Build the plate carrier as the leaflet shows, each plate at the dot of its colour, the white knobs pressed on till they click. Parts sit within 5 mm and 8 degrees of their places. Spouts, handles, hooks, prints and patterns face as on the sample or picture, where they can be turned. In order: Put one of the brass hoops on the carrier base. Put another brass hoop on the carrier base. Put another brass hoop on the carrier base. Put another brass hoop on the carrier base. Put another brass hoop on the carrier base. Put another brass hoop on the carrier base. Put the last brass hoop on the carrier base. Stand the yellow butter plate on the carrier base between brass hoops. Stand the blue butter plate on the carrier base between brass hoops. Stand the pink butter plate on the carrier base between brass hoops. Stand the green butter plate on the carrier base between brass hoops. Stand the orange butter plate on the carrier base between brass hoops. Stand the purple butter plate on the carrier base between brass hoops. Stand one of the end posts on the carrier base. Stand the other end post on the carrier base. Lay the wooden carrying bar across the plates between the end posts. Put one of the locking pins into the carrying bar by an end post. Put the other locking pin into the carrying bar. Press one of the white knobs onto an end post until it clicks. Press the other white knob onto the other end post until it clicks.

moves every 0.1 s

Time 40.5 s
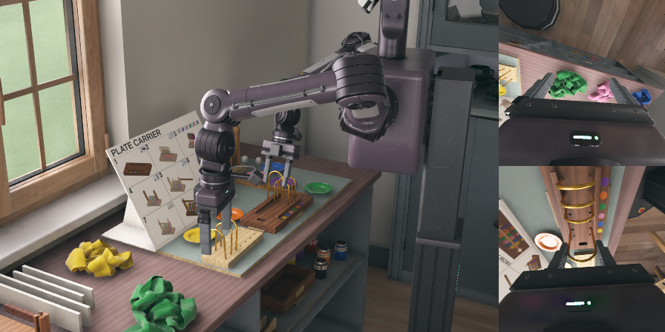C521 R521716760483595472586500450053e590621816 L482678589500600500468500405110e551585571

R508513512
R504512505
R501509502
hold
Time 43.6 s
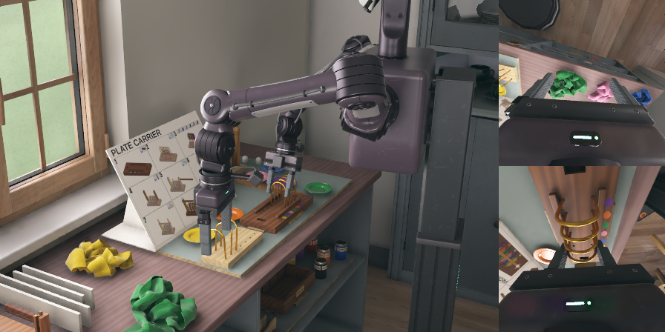C521 R523727763484595473586500450053e589624816 L482678589500600500468500405110e550585571

R502501501500501500518
R502500501
hold
hold
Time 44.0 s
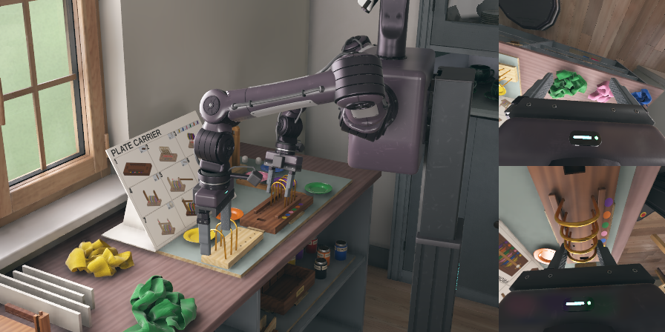C521 R523727763484595473586500449053e590624816 L482678589500600500468500405110e551585571

hold
hold
R501499500
R501493500
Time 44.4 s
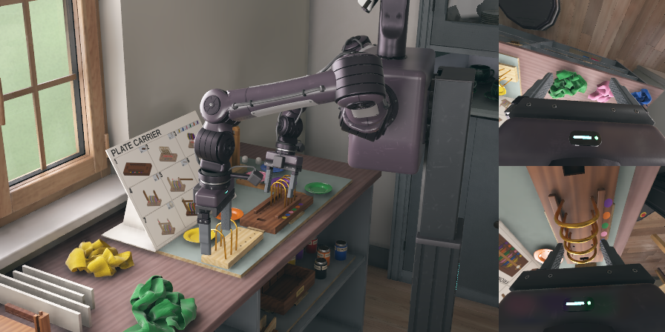C521 R523727763484595473586500449071e590624816 L482678589500600500468500405110e551585571

R500487500
R500480499
R499476496
R495476489
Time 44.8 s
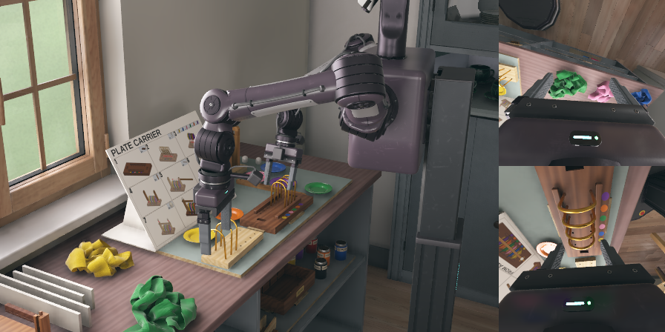C521 R522719762484595473586500449071e592622816 L482678589500600500468500405110e551585571

R490479481
R485485471500499500500e468492493 Le499501500
R480491463
R478496458
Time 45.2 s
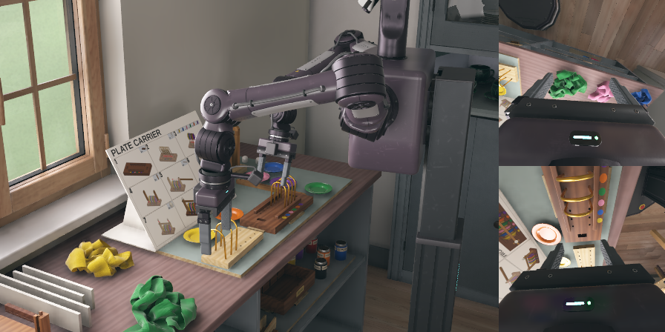C521 R515712750484595473586500449071e580619813 L482678589500600500468500405110e551585571

R478499457
R478500457500499500500
R478500457e455500473
R478500457e458500470
